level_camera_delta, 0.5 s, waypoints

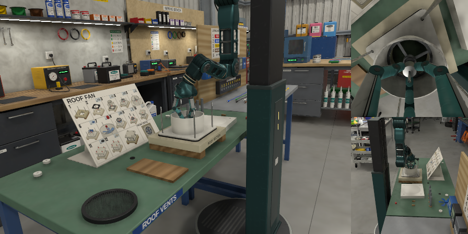R 34 302 1130, 0 100 0, 100 0 -6, 25, tips 0 -20 151, 18 10 151, -19 11 151. Base. Camera 1233, -2 26 97, 100 6 0

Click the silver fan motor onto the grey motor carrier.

R501511500500500501485t500522488i471486481m529484481 B500500500
